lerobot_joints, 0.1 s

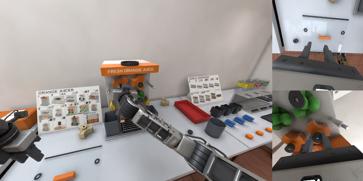R joints 51 6 -53 98 -22 -62 67, 608 28 345, 98 18 0, -17 97 20, 30. L joints 102 85 -100 127 86 -84 -138, 353 341 193, 15 0 -99, 0 -100 0, 42. Torso joints 396. Base. Camera 131 -8 542, 90 -8 -42, -9 -100 0
{"right_j1.pos": 51.5, "right_j2.pos": 6.4, "right_j3.pos": -53.0, "right_j4.pos": 97.9, "right_j5.pos": -22.3, "right_j6.pos": -61.9, "right_j7.pos": 67.2, "right_grip.pos": 27, "left_j1.pos": 101.7, "left_j2.pos": 85.4, "left_j3.pos": -100.0, "left_j4.pos": 126.9, "left_j5.pos": 86.2, "left_j6.pos": -84.2, "left_j7.pos": -138.2, "left_grip.pos": 38, "t1.pos": 395.8, "forward.pos": 0.0, "left.pos": 0.0, "turn_left.pos": 0.0}

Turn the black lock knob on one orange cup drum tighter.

{"right_j1.pos": 51.0, "right_j2.pos": 6.6, "right_j3.pos": -52.9, "right_j4.pos": 98.1, "right_j5.pos": -22.6, "right_j6.pos": -61.6, "right_j7.pos": 67.7, "right_grip.pos": 40, "left_j1.pos": 101.7, "left_j2.pos": 85.4, "left_j3.pos": -100.0, "left_j4.pos": 126.9, "left_j5.pos": 86.3, "left_j6.pos": -84.2, "left_j7.pos": -138.3, "left_grip.pos": 38, "t1.pos": 395.7, "forward.pos": 0.1, "left.pos": 0.0, "turn_left.pos": 0.0}
